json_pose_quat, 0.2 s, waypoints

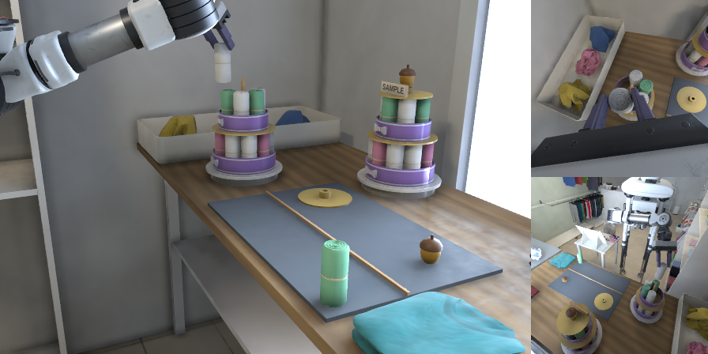R 839 149 363, 64 17 -75, 26 -97 0, 40. Base. Camera 33 -964 449, 62 72 -31, 76 -65 0
{"arm": {"position": [0.839, 0.149, 0.363], "rotation": [0.044, -0.927, -0.121, -0.351], "gripper": 0.040}, "base": [0.000, 0.000, 0.000]}

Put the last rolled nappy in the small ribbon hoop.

{"arm": {"position": [0.848, 0.155, 0.361], "gripper": 0.030}}
